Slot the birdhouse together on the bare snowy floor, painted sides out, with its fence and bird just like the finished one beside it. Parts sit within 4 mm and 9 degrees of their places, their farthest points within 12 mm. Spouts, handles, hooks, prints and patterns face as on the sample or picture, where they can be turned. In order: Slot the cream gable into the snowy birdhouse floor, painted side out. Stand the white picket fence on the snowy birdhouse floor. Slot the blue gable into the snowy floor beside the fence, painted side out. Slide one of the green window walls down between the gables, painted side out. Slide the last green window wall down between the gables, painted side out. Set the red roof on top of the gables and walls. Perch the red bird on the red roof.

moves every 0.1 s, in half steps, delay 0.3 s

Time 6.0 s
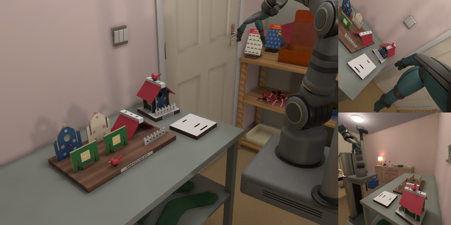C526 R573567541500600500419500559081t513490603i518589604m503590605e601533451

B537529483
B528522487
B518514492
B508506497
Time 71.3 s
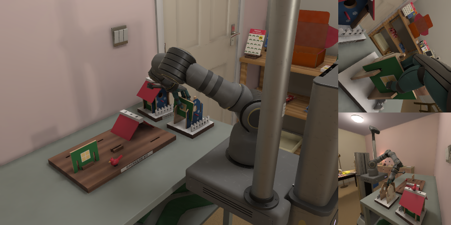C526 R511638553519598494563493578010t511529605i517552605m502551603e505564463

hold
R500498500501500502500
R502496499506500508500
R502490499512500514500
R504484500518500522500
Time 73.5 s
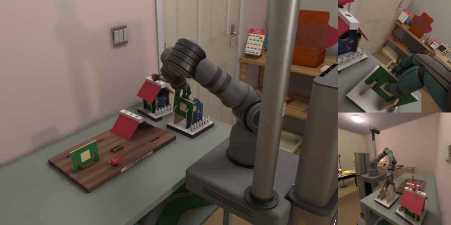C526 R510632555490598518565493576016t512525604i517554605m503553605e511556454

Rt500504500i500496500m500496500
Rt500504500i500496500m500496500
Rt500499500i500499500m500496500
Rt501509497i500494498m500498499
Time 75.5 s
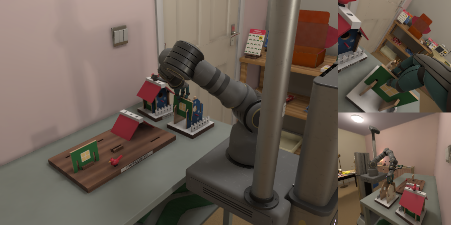C526 R509632555494598517565491576000t513534604i517546605m501546604e509558455

R497522504496500497500
R499524503
R499528503
R499526503
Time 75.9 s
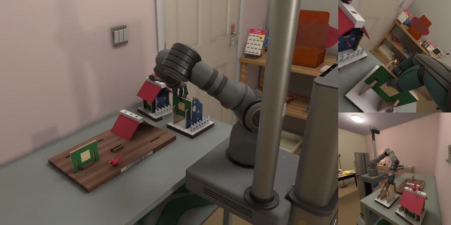C526 R508632556499599513564490576000t513534604i517546605m501545604e508560457

R499526503t505535477
hold
hold
hold
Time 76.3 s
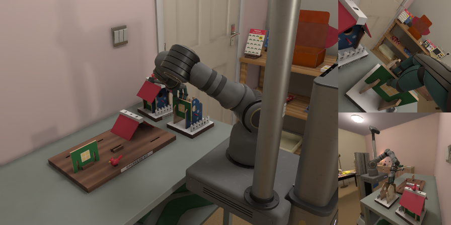C526 R508635556500599513564490576000t513534604i517546605m501545604e507561458

hold
R500514500501500502500
R500512500504502504500
R500514500505502506500
R498518501505502506500
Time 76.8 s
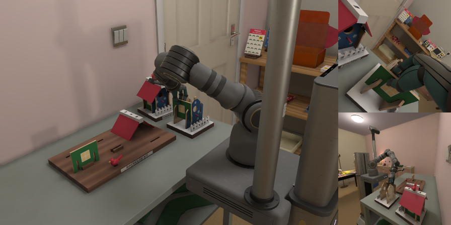C526 R508635556500599513564490576000t513534603i517546605m502545604e507561458

R499524503504500504500
R501528502
R500532500501500502500t506536476m503488494
R500534500
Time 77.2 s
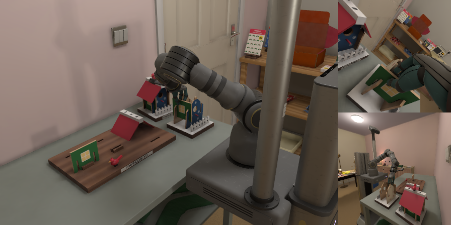C526 R508636556497599516565490575000t513534603i517546605m502545604e507562457

R499538503
R499542503
R499542503
R499538503
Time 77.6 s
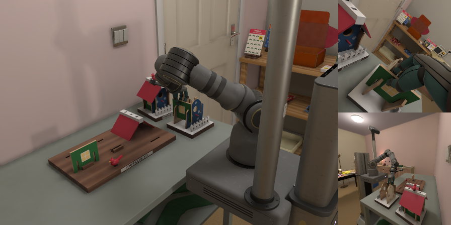C526 R508637556496598518565489575000t513534603i517546605m501545604e506562456

R497502504498500501500
hold
hold
R499498503500500500500
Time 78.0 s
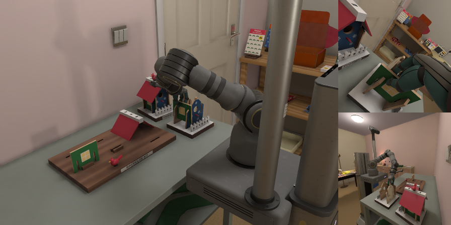C526 R508639556496598518565489575000t513535603i517546605m501546604e506563457

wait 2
Rt502522489i499485493m502493496
Rt500502500i500499500m500499500
Rt500499500i500501500m500501500
Rt500499500i500501500m500502500
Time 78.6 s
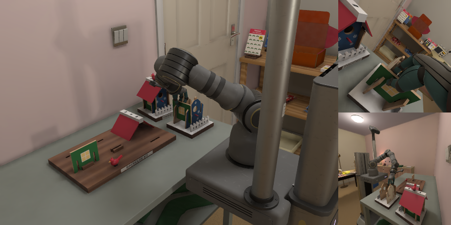C526 R508638556496598517565489575000t513534603i517546605m501546604e506563456

Rt500499499i500502499
Rt500498499i500502499m500502499
Rt500493500i500507500m500506500
Ri500508501m501506501
Rm502504501
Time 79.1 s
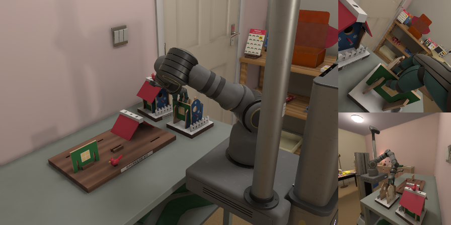C526 R508638556496598517565489575005t513531604i517549605m500548605e506563456

hold
Rm502501501
Rt499500501i500499500
Rm501500500
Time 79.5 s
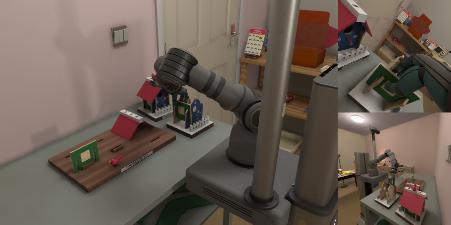C526 R508638556496598517565489575017t513525604i517556605m501553605e506563456

hold
R502500499496500497500
R505496497491500491500
R508494494488500486500i500499500
R512492492486500485500i500498500
R513492489488502486500
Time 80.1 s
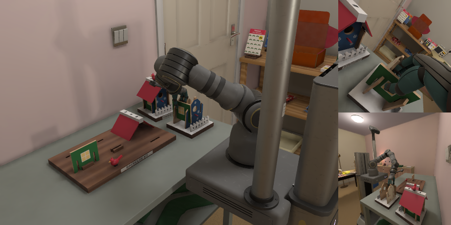C526 R508638556496598517565489575018t512525605i517556606m503554605e506563456

R512494492490500489500
R510496493494500492500
hold
hold
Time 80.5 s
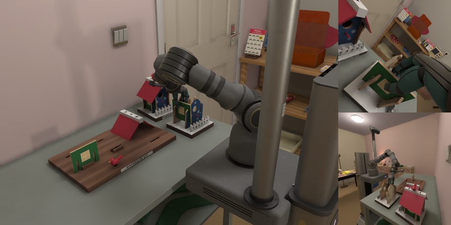C526 R509637555503599511565490576017t512525605i517554606m503554605e506562457

hold
R502500499499500498500
hold
hold
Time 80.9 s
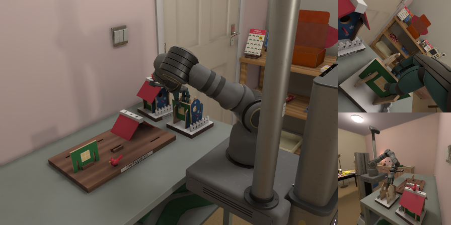C526 R510637554506599508564490576017t512525605i517554606m503554605e506562457

R501498502
Rt500506500i500494500m500495500
hold
R501500502t500506500i500494500m500495500
Rt500506500i500493500m500495500
Rt500506500i500494500m500495500
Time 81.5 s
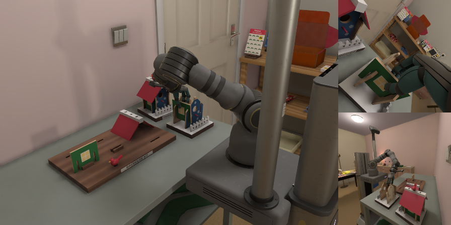C526 R511637554507599508564489576015t512526605i517553606m503553605e506562457

Rt500501499i500498499m500495500
Rt501509497i500492497m500498499
Rt503525489i499482492m500494496
Rt506539478i498475487m501490494
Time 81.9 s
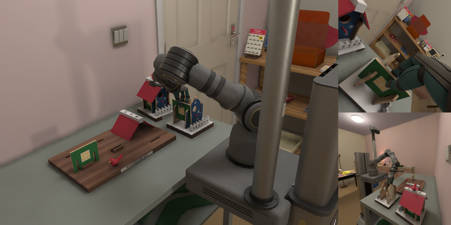C526 R511636554507599508564489576003t512531606i518547607m503547606e506562457

Rt507543472i498472483m501489493
Rm501488493
hold
Rt506540473i497471482
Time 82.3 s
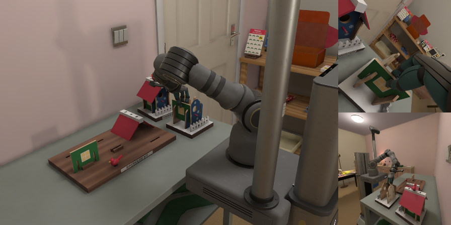C526 R511637554507599508564489576000t512532605i517545606m504545605e506562457

hold
hold
R501502502502500504500
R501502502503500505500
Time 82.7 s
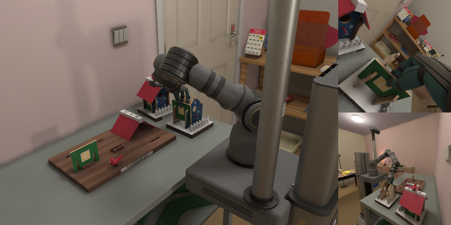C526 R511637554507599508564489576000t513533605i518545606m501544604e506562457

R501504502
R499506503503500505500
R497508504
R498510505
hold
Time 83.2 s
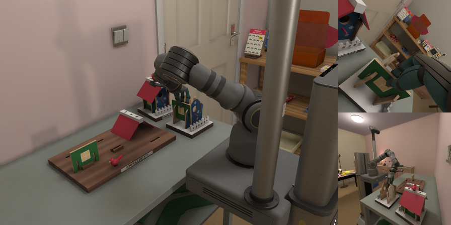C526 R511637554505599509564490576000t512533605i518545606m501544604e507562457

hold
hold
R499508503
R500508500502500504500
R504510498504500507500
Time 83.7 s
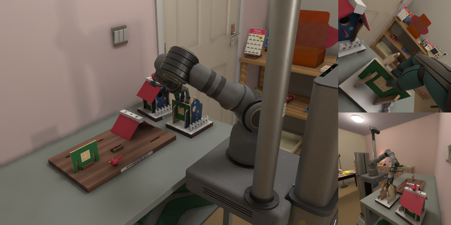C526 R510637554504599510565490576000t512533605i518545606m501544604e507562457

R507514496505500511500
R507518496507500510500
R505522497t505540474i497470482m503487493
R504526498504500504500
R504530498501500502500t506540473m502488493
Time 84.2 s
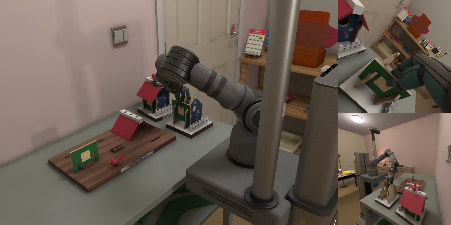C526 R511637554501599512565490576000t513533605i518545606m501544604e507561456

R502534499
R501538502
R500502504500500500500
hold
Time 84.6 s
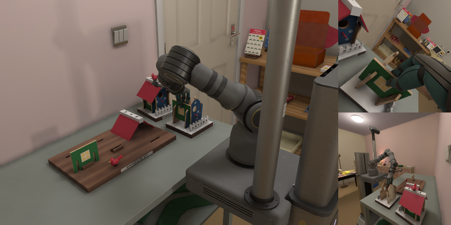C526 R511638553498599515565490575000t513533605i518545606m504545604e507561455

hold
hold
hold
hold
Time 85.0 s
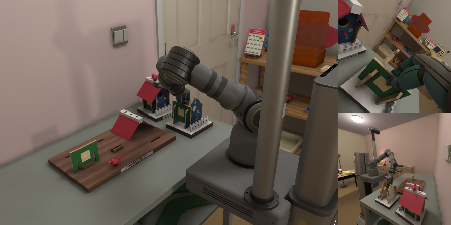C526 R511639553498599515565490575000t514534604i518545606m506545604e507561455

hold
R500502500502500499500
R499506498506500499500
R499510498
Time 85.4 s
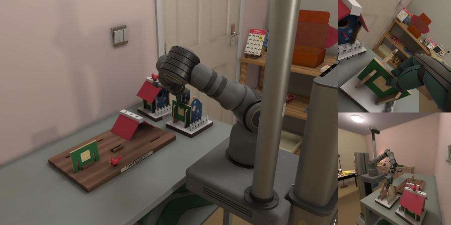C526 R511638554498599515565490575000t514534604i518545606m506545605e507561455

R499514498
R500518500503500501500
R500520500
R500524500
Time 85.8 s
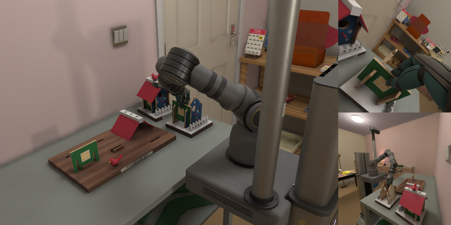C526 R511638554498599517565489575000t514534604i518545606m506545605e507562454

R498524501
R498526501
R498524501
R499522503
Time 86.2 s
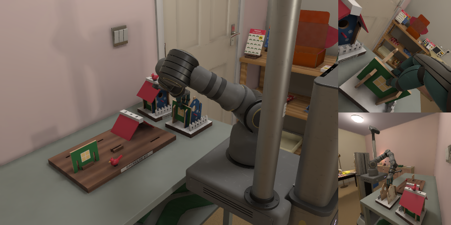C526 R511639553497598519565487575000t514534604i518546606m506546605e506563453

hold
hold
hold
R497520504501502497500
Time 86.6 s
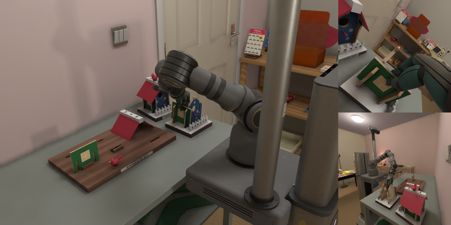C526 R511641553497598519565487575000t514534604i518546606m506546605e506564454

R496524504500502496500
R496528504499502494500
R494528505498500492500
R492528506497500490500
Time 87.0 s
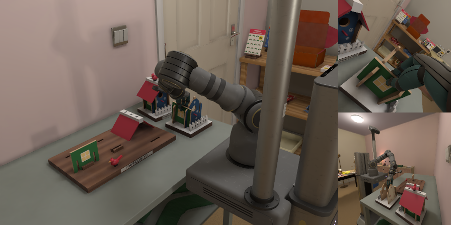C526 R511641553498598519565487575000t514534604i518546606m506546605e505564454

R490528507495500489500
R489528510495500489500
R491528509493500490500
R491530509494500492500
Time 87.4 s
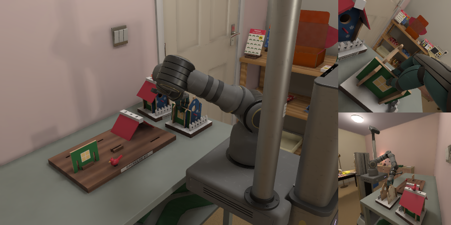C526 R510643554501598519565485574000t514534604i518546606m506546605e504567454

R491530509494500492500
R492530506
R494530505
hold
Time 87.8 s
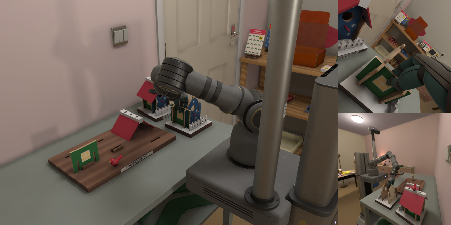C526 R510644554506598517565483574000t514534604i518546606m506546605e503569456

hold
R497514504t504531483i498476488m498488494
R499502503t501511496i499491497m499496499
R499500503t500499500i500501500m501500500
R501500502t500499500m502501500
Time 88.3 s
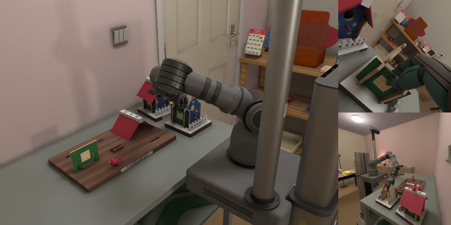C526 R509644555508598516565483574000t513535604i518546607m506546605e502570456

Rt500498499i500501499m501501499
R501500502t500498499i500501499m501502499
R498498505503500505500t500494500i500506499m501505500
R494494510507500510500t500491500i500509499m499509500
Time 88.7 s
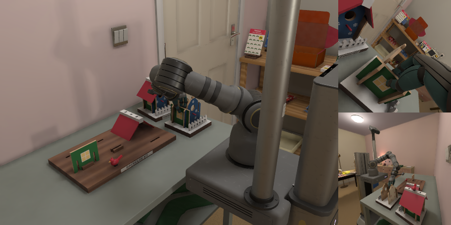C526 R509644555508599515564483575004t513532604i518549607m506548606e503569456

R489492514511500513500t500494500i500506499m499506500
R486492516511500513500t500497500i500502500m498501500
R484494517510500511500i500499500m498498500
R486496516507500510500
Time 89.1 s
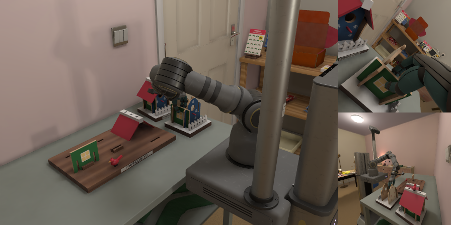C526 R508643556505598517565484575017t513526604i518555605m506555605e503569456

R490498512i500499500
hold
hold
hold
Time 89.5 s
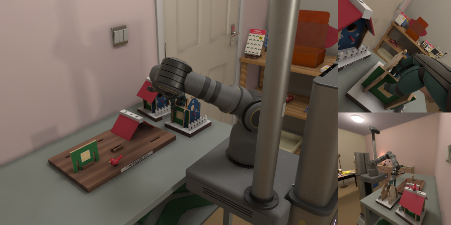C526 R506642558500598521566484574018t513524604i518555605m504554605e503569456

R501500502
hold
Rt500501500i500497500m500498500
Rt500504500i500495500m500496500
Ri500495500m500496500
Ri500494500m500496500
Rt500503500i500494500m500496500
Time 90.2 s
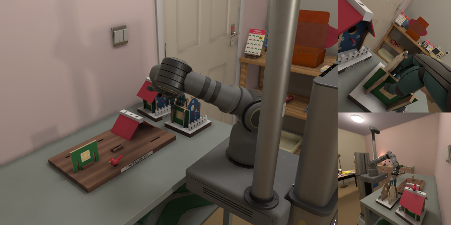C526 R505642558499597522566484574016t513525604i518553605m504553605e503569456

Rt499503500i500494499m500496500
Rt499503500i500499499m500495500
Rt500500501m500495500
Ri500499500m500499500
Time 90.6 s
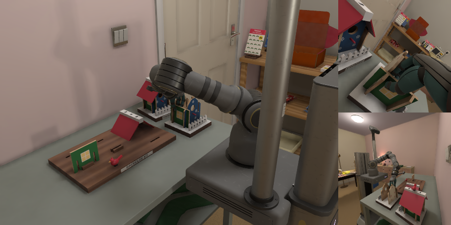C526 R505642558499597522566484574008t513528604i518548606m504549605e503569456

Rt502515494i499489496m500496497
Rt504530484i498479490m500492494
Rt506538475i498474484m500488492
Rt505536477
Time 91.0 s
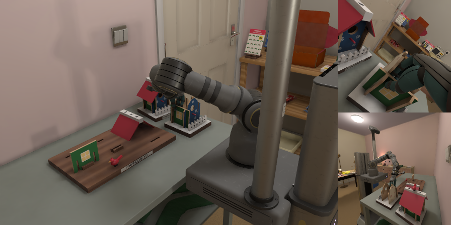C526 R505642558499597522566484574004t513529605i518546605m504545606e503569456

Ri498474484m500487493
hold
hold
hold
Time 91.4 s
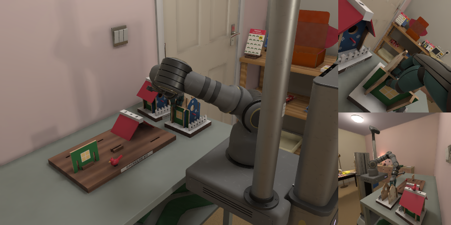C526 R505642558499597522566484574000t514533603i518544605m507545604e502569456

R501502502
R501506502
R499510503
R498516501499500498500
R497518504498500496500
R496522504497500495500
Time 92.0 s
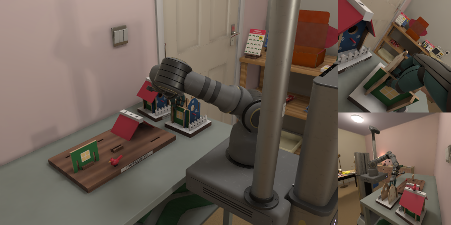C526 R505642559499597522566484574000t513533603i517545605m503545605e502569456

R494524505
R494526505497500495500
R494528505
R494530505496500496500
